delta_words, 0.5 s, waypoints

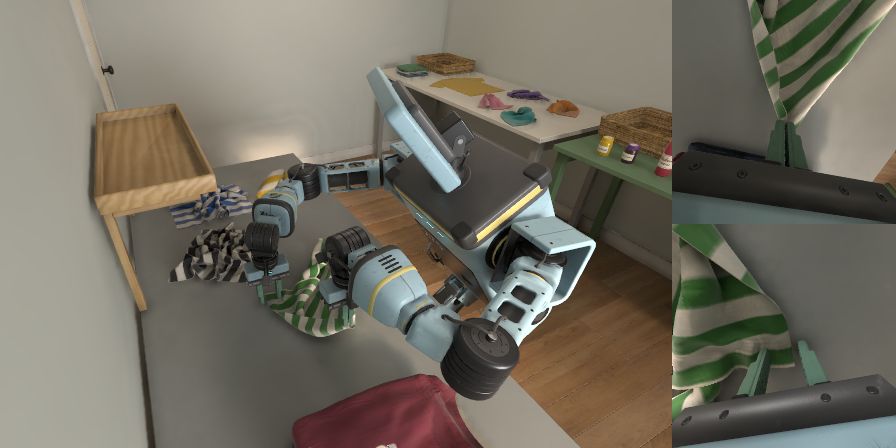R -184 797 820, 0 100 1, -91 0 -40, 38. L 25 691 636, 0 100 1, 89 0 45, 2. Base. Camera 1611, 0 56 83, 100 0 0

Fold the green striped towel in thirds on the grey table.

R down 2 close 4 L right 0 tipaway 0 close 2
